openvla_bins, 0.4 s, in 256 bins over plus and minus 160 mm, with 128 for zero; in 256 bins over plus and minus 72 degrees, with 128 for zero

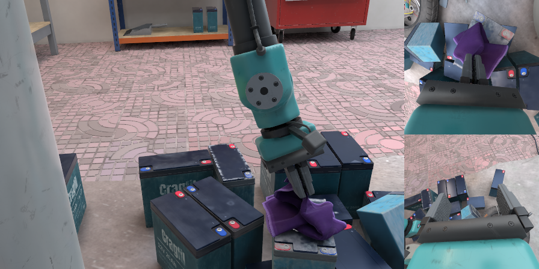R 440 -170 545, 13 0 99, 99 -3 -13, 94. L 171 89 634, 36 92 15, -93 36 3, 5. Camera 622, -3 -90 -43

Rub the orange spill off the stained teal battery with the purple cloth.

128 128 128 128 128 128 255 114 142 100 123 131 134 0
